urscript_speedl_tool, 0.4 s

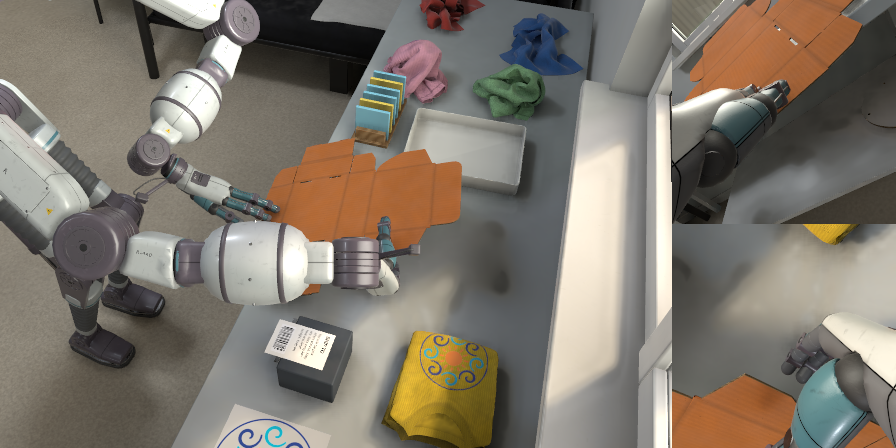R 108 1007 819, 17 28 94, 15 94 -31, 90, tips 22 3 153, 30 113 155, 6 113 154. L -265 1161 1028, 28 96 3, -94 27 21, 35, tips 72 -128 92, 38 -178 119, 7 -189 126. Base. Camera 1830, 0 75 66, 100 0 0

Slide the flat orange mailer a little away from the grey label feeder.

speedl(in_tool([-0.005, -0.026, 0.105, 0.04, 0.01, -0.11]), a=5) # right
rq_move(62) # right
set_thumb([0.000, 0.000, 0.000]) # right
set_index([0.000, 0.000, 0.000]) # right
set_middle([0.000, 0.000, 0.000]) # right
speedl(in_tool([-0.004, -0.011, -0.028, 0.00, 0.00, 0.01]), a=5) # left
rq_move(181) # left
set_thumb([0.000, 0.000, 0.000]) # left
set_index([0.000, 0.000, 0.000]) # left
set_middle([0.000, 0.002, 0.003]) # left
set_base([0.000, 0.000, 0.000])
